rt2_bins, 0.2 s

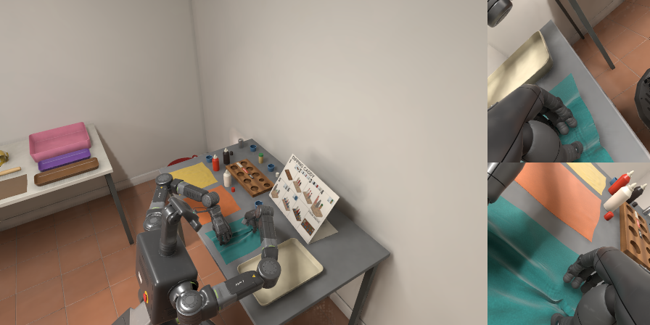R 544 141 29, 0 1 -100, 1 100 1, 43, tips 15 18 124, 21 76 125, 4 76 125, -13 77 122, -28 79 109. L 365 148 22, 0 -4 -100, 0 100 -4, 18, tips 15 -30 124, 21 -64 126, 4 -62 125, -12 -63 122, -28 -64 109. Base. Camera -29 -863 1281, 39 72 -58, 87 -49 -2

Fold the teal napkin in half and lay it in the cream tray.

0 128 128 124 128 128 128 139 128 128 128 128 128 128 128 128 128 128 128 128 128 128 128 128 128 131 128 128 128 192 128 129 128 128 127 128 128 126 128 128 126 128 128 126 128 128 128 128
